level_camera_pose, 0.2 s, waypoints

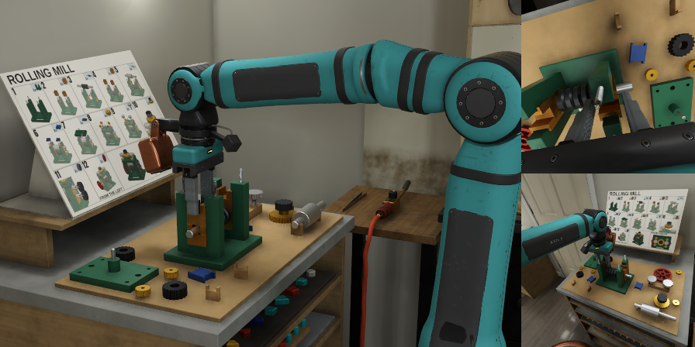R -117 454 1426, 0 100 0, -44 0 -90, 41. Camera 576, 0 27 96, 100 0 0
R471614607500600500456500410041

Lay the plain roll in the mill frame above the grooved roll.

R471604607500600500455500411041
